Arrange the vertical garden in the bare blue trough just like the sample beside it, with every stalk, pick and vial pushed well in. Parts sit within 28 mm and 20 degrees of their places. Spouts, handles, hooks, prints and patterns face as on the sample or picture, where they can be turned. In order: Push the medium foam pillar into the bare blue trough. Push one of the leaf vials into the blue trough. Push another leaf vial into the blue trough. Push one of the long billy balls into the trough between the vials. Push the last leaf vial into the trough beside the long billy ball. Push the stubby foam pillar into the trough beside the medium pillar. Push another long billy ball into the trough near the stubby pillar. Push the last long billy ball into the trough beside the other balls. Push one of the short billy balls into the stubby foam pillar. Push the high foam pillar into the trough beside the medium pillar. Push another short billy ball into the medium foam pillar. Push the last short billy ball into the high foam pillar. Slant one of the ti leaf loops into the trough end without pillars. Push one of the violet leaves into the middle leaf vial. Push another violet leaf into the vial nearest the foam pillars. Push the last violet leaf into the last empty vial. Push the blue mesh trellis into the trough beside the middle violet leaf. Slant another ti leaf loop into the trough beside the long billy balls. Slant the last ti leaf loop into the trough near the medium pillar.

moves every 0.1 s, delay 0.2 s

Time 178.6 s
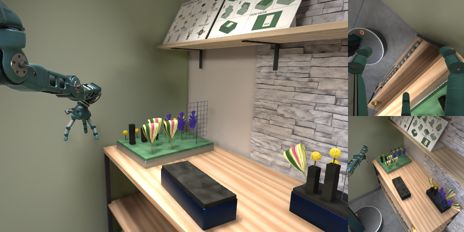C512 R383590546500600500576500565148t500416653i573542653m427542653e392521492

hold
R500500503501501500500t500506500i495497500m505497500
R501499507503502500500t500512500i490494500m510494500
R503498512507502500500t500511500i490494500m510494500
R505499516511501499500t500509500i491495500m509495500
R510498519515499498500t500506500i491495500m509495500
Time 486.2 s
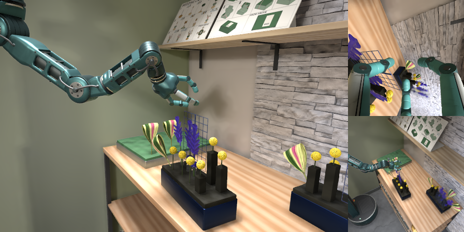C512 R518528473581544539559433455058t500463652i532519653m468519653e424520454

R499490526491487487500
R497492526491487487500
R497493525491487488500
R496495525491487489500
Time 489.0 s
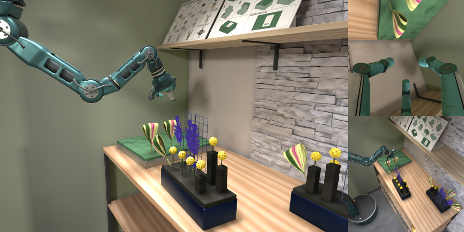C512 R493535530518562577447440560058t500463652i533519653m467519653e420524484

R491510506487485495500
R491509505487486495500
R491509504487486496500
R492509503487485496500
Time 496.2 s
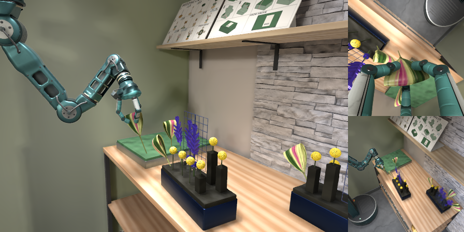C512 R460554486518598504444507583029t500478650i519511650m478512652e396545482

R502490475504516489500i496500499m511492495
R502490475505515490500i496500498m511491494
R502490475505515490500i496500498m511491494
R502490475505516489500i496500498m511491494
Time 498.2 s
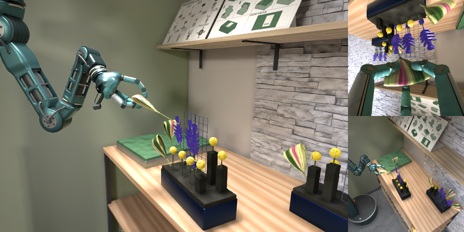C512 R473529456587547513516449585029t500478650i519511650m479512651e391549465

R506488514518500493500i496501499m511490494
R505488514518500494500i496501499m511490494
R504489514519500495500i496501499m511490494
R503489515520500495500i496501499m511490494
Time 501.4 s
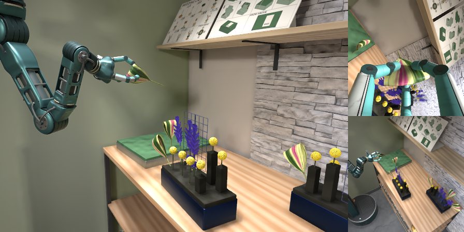C512 R461508491584514552551447432029t500478650i519511651m479512651e391548457

R490501491510501514500i496503499m511488494
R491502485510503516500i496503499m511488494
R494503479510505516500i496503499m511488494
R497503473508508516500i496503499m511488494
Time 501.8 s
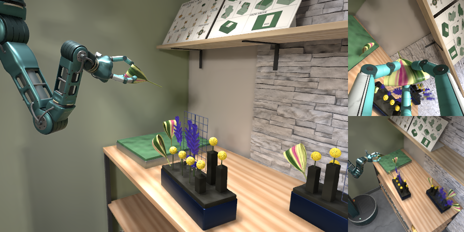C512 R458508488582521553557462427029t500478650i519511651m479512651e391548454

R501503468507510516500i496503499m511488494
R505504463506512515500i496503499m511488494
R508504459506513513500i496503500m511488494
R510504457505514512500i496503500m511488494
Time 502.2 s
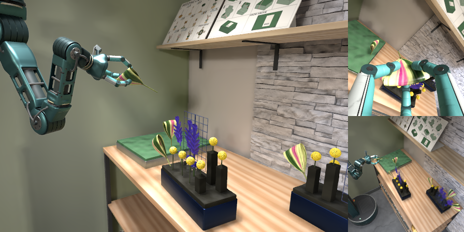C512 R457510476582534546553484417029t500478650i519511650m479512651e392546447

R513507455504515512500i496503499m511488494
R517513455503516511500i495503499m511488494
R519523458501516511500i496503499m511488494
R519533465500515513500t499504499i494502499m512487493
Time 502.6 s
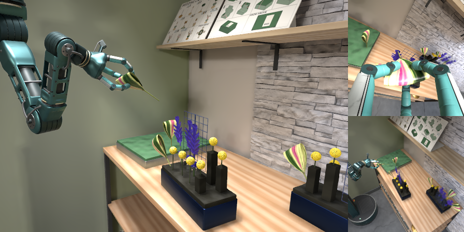C512 R462513457583546532536499407029t500478650i519511650m479512651e393543440

R516542474500514515500t499505498i492501498m513487492
R511548484500512516500t499506497i490500497m515486491
R507550492501509517500t499506497i490500497m515486491
R504550499502508517500t499505498i491500497m513486492
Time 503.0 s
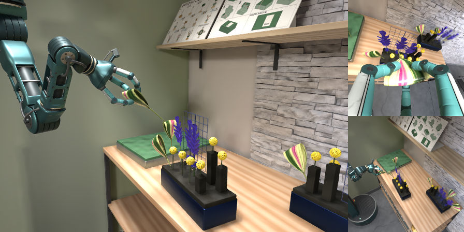C512 R469529443577562516516505401028t500479650i519511650m479512651e392544442

R508546503504509514500t499505498i491501497m513486492
R518539505507511508500t499505498i491501497m514486492
R524533506506510503500t499505498i491501497m514486492
R523532509503506501500t499505498i491501497m514486492
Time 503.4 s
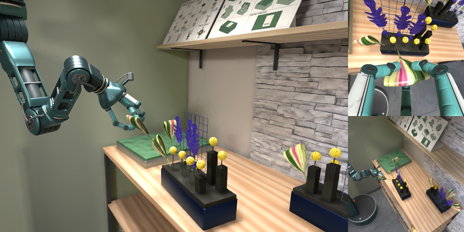C512 R472549442563577510501512401028t500479650i518511650m479512651e390546446

R518528509t499505498i491501497m513486492
R513521507500500499500t499505498i492501498m513486492
R508513504t499505498i492501498m514486492
Rt499501500i496504500m509489495
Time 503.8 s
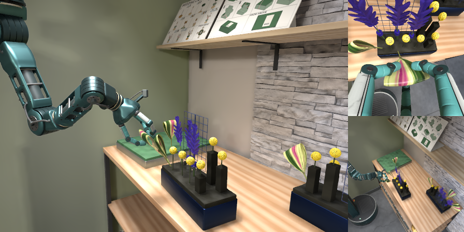C512 R481562445562578509493516402028t500479650i518511650m479512651e390547450

Ri496504500m509489495
Ri496504499m511488493
R500500500i495504499m511488494
R502503501i495504499m511488494
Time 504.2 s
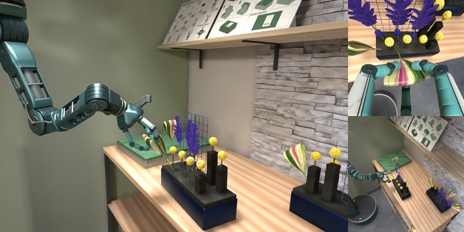C512 R483564446563577509494516402029t500478650i519511651m479512651e390547450

R506509503i495504499m511488494
R508515505500500499500i495504499m511488494
R509519505501500498500i495504499m510488494
R507520504502500497500i495504499m510488494
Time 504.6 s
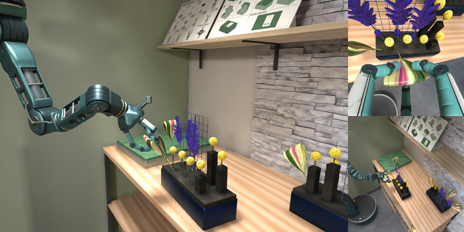C512 R484567446563577509494516402029t500478651i519511651m479512651e390548451

R506521504503500496500t499504498i493503498m512487493
R505521503503500495500t499505498i492502498m513486492
R505520502502500495500t499506497i490501497m514486491
R503515501502500496500i490501497m513486492
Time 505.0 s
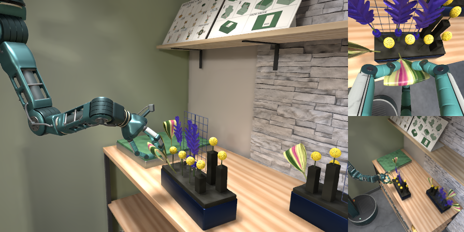C512 R487574448567574511495520402028t500478650i519511650m479512651e389549452

R501509501t499506498i490501497m511487494
Rt499506498i490501497m511488494
Rt499506498i490501497m512487494
Ri490501497m512487493
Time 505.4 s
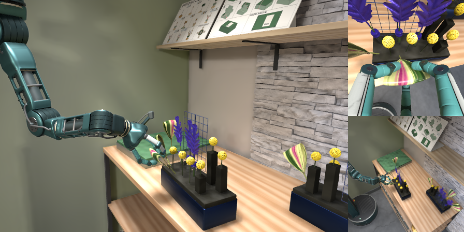C512 R488579449570570513496522403028t500479650i519511650m480512650e388549452

R499501499t500503499i495500499m506493497
R498501499t500500499i499500500m501500500
R498500499t500499500i501500500m499500500
R497500499t500498500i501501500m499500500
R495497499t500498500i502501500m499500500
R491493498t500497500i503502500m499501500
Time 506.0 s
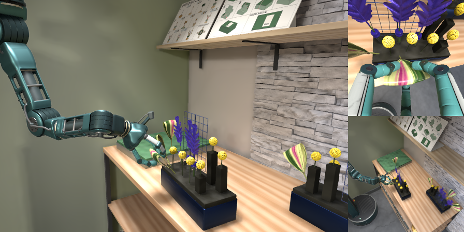C512 R488579449570570513496522403032t500477650i520512651m477513651e387549452

R486488497t500489501i510506500m492504500
R481482496t500486502i511507501m490506501
R477478496t500487501i511506501m492504501
R477476498t500492501i504502501m497502501
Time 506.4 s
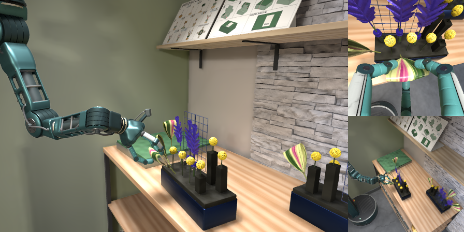C512 R483574448570570513496522403051t500466652i529517651m471517652e384551452

R480477507497497499500t500499500
R483479520493492497500t500503500
R486484531490489496500i499499500
R490489535488487495500
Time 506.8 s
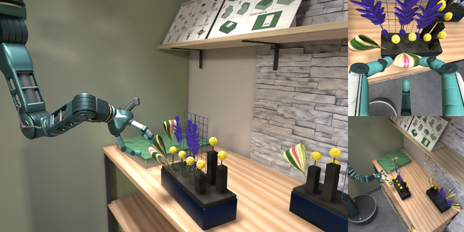C512 R475565451571569513501518402060t500460652i533519652m467519652e380552454

R494494534487486495500
R497497532487486495500
R498499529488486495500
R498501527488486495500
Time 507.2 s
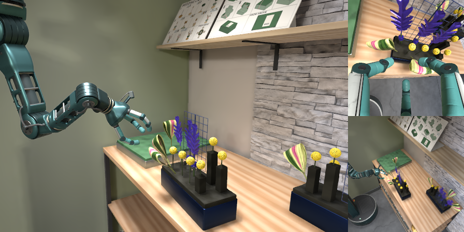C512 R472561465573567514520498402059t500462652i532519652m467519652e378553459

R498501526488486495500
R498502525488486495500
R499502523488486495500
R499503522487486495500
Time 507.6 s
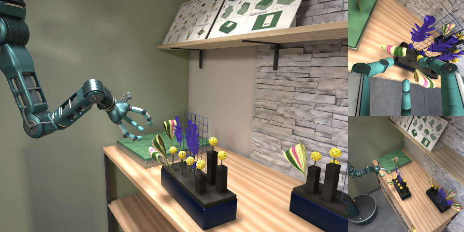C512 R471562476575564517539479410059t500462652i532519652m467519652e378554462

R500502521487486495500
R500502521488486495500
R500503520488486495500
R500503518487487495500
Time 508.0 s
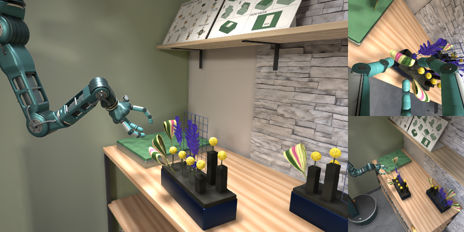C512 R471563486576562521553460425059t500462652i532519652m467519652e380553465

R500502517487487495500
R500502517488486495500
R501502517488486495500
R504500517488487494500
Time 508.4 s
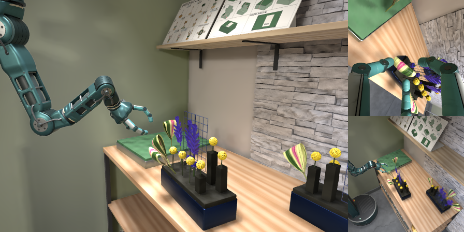C512 R471564493576560525563444446059t500462652i532519652m467519652e382553468

R506499517488487493500
R506499517488487493500
R506499516488487493500
R505498516488488493500
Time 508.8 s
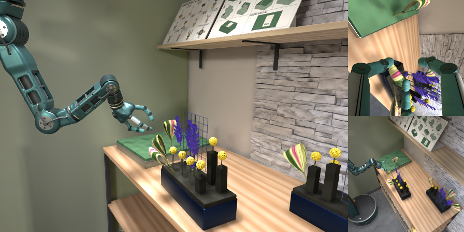C512 R473564501576558529565430470059t500462652i532519652m467519652e384552471

R505498516487487493500
R505499516487487493500
R505500516487487494500
R505500516487487494500
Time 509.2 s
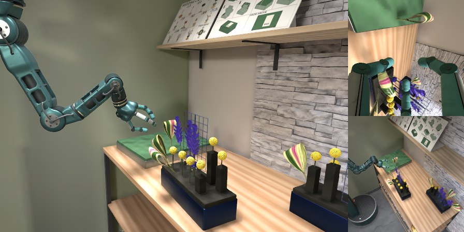C512 R475563507576556533560420496059t500462652i532519652m467519652e387551475

R504500515487487495500
R503500515487487496500
R503500515487487496500
R503500516486487496500
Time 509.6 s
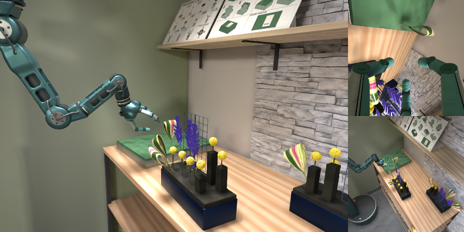C512 R477563514574557537552418523059t500462652i532519652m467519652e390549479

R503501517486487497500
R503501517486487498500
R504502518487487498500
R506500520487487497500
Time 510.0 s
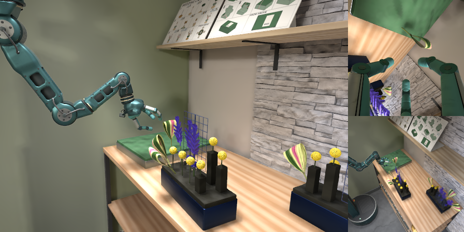C512 R478564521569561539542423548059t500462652i532519652m467519652e393546484

R508498523487487496500
R509497525487487495500
R510498525489488496500
R511499524491490496500
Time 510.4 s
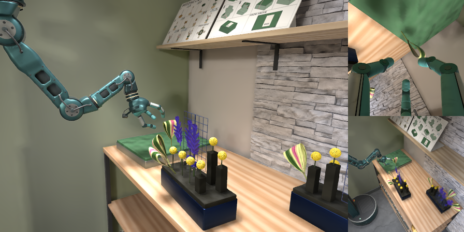C512 R481563530565565539527432569059t500462652i532519652m467519652e397542491

R510500520494493497500
R507502514496496498500
R505502508
hold
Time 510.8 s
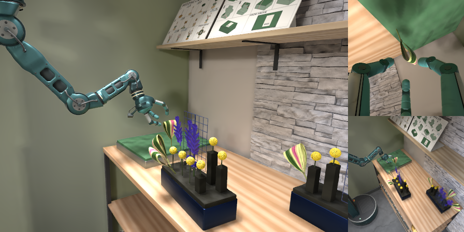C512 R485564539563567540516439578059t500462652i532519652m467519652e400538496

hold
hold
hold
R505504504t500503500i498499500m502499500
R510509508t500502500i497498500m503498500
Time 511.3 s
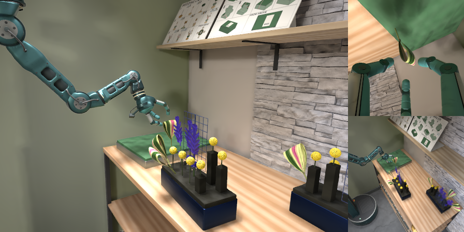C512 R486564540563567540515439578059t500462652i532519652m467519652e400538497

R514513510500499500500t500507499i492495498m509495498
R515515510t500501500i499500500m501499500
R516516510t500506499i494497499m506496499
R515517510t500498500i502501501m497502501
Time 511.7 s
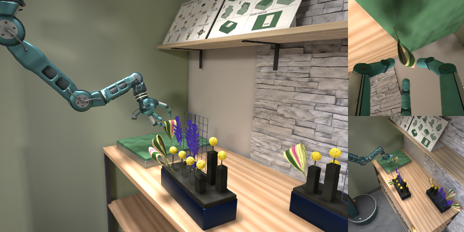C512 R490568543563567540515439578047t500467652i527516651m473516652e403534499

R513515509i502501501
R511511508t500497501
R506506505
hold
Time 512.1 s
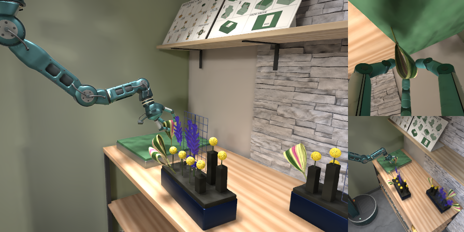C512 R496575547563567540515439578050t500466652i528516652m471517652e408529502

hold
hold
Rt500503500i498499500m502499500
Rt500509500i493496500m507496500
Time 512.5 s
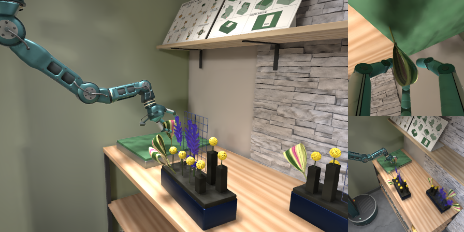C512 R497575548563567540515439578052t500466653i529517652m470517652e408528502

Rt500512500i490494500m510494500
Rt500504499i495497499m505497499
Rt500506497i490494496m509495496
Rt500510495i485491493m512493494
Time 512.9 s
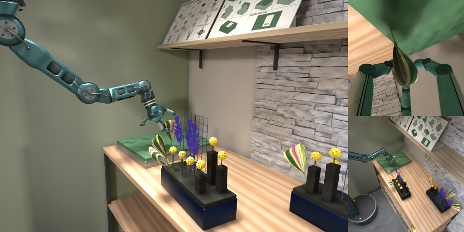C512 R497576548563567540515439578037t500474653i524514653m477513653e408529502

hold
R500493499i485491493
R500486500
R500479500t500506498m509495496
R499477500i484490492m510495496
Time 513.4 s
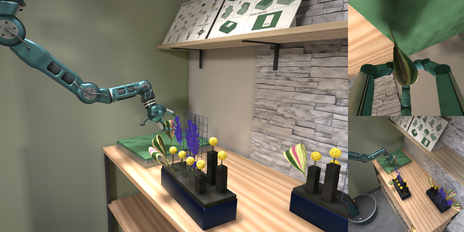C512 R497574548563567540515439578032t500477651i523513652m480511651e408528502

R494477500500497500500t500507497i483490492m510495495
R489480502501493499500i484490492m510495495
R484486504501489498500m510496495
R481489507501485498500i485491493m509496496
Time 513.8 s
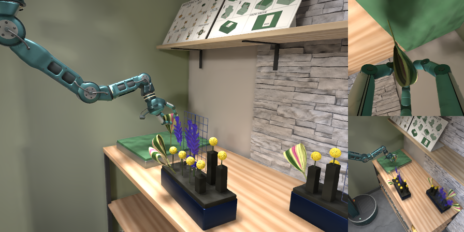C512 R496565548562567542512439578029t500478651i522513651m481511651e408529502

R478490510502483498500m509496496
R476490511502481497500i486491493m509496496
R475491512502481497500i486491493m509497496
R475492512502481497500i486491493m509497496
